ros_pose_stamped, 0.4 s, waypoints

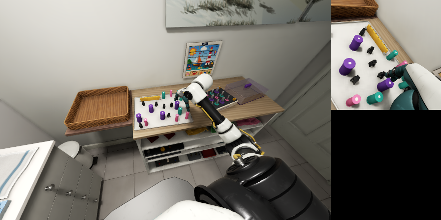R 471 -382 147, -4 -3 -100, 100 7 -4, 96, tips 15 -12 123, 24 105 124, 6 106 125, -10 40 66, -21 39 60. Base. Head -29 46. Camera 68 -44 640, 60 -33 -73, -48 -88 0
pose: {position: {x: 0.4715, y: -0.3818, z: 0.1473}, orientation: {x: -0.682, y: -0.731, z: 0.021, w: 0.004}}
gripper: {position: 0.0960}
thumb: {thumb_x: 0.0151, thumb_y: -0.0123, thumb_z: 0.1230}
index: {index_x: 0.0239, index_y: 0.1054, index_z: 0.1244}
middle: {middle_x: 0.0059, middle_y: 0.1063, middle_z: 0.1253}
ring: {ring_x: -0.0098, ring_y: 0.0404, ring_z: 0.0661}
little: {little_x: -0.0212, little_y: 0.0387, little_z: 0.0598}
base: {forward: 0.0000, left: 0.0000, turn_left: 0.000}
head: {pan: -0.499, tilt: 0.800}

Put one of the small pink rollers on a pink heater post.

pose: {position: {x: 0.4699, y: -0.3517, z: 0.1333}, orientation: {x: -0.689, y: -0.724, z: 0.001, w: 0.000}}
thumb: {thumb_x: 0.0149, thumb_y: -0.0120, thumb_z: 0.1231}
index: {index_x: 0.0231, index_y: 0.1056, index_z: 0.1242}
ring: {ring_x: -0.0099, ring_y: 0.0402, ring_z: 0.0666}
little: {little_x: -0.0211, little_y: 0.0388, little_z: 0.0597}
base: {forward: 0.0000, left: 0.0001, turn_left: 0.000}
